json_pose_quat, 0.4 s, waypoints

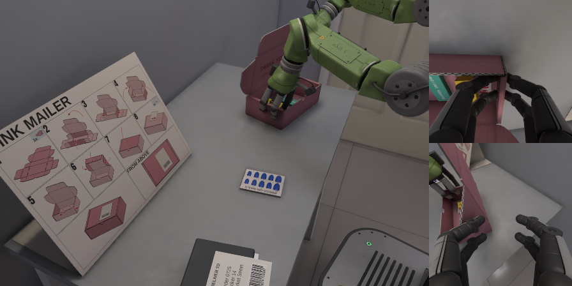R 589 -162 137, 32 72 -62, 91 -41 0, 53, tips 19 -34 147, 18 35 147, -18 35 147, -18 -34 147. L 497 111 48, 23 6 -97, 2 100 7, 3, tips 18 10 146, 18 -9 145, -18 -9 145, -18 10 145. Base. Camera 62 924 612, 50 -62 -60, -78 -63 0
{"right": {"position": [0.589, -0.162, 0.137], "rotation": [0.237, -0.754, -0.489, -0.368], "gripper": 0.053, "thumb": [0.019, -0.034, 0.147], "index": [0.018, 0.035, 0.147], "middle": [-0.018, 0.035, 0.147], "ring": [-0.018, -0.034, 0.147]}, "left": {"position": [0.497, 0.111, 0.048], "rotation": [0.114, 0.015, 0.993, 0.031], "gripper": 0.003, "thumb": [0.018, 0.010, 0.146], "index": [0.018, -0.009, 0.145], "middle": [-0.018, -0.009, 0.145], "ring": [-0.018, 0.010, 0.145]}, "base": [0.000, 0.000, 0.000]}

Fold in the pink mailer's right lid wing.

{"right": {"position": [0.563, -0.132, 0.130], "rotation": [0.254, -0.732, -0.522, -0.357], "gripper": 0.055, "thumb": [0.019, -0.036, 0.147], "ring": [-0.018, -0.035, 0.147]}, "left": {"position": [0.496, 0.112, 0.043], "rotation": [0.112, 0.014, 0.993, 0.031], "gripper": 0.000, "thumb": [0.019, -0.015, 0.131], "index": [0.018, 0.023, 0.125], "middle": [-0.018, 0.023, 0.125], "ring": [-0.018, -0.024, 0.124]}}
